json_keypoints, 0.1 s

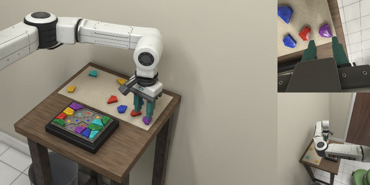R 626 -437 56, 0 0 -100, -52 -85 0, 36. Base. Camera -245 -476 836, 78 5 -63, 10 -99 4
{"arm": {"points": [626.0, -437.2, 175.6, 640.5, -412.8, 55.7, 611.3, -460.4, 55.5]}, "base": [0.0, 0.0, 0.000]}

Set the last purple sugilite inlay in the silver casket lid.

{"arm": {"points": [630.5, -445.0, 169.2, 640.5, -418.6, 49.3, 621.9, -471.3, 49.1]}}
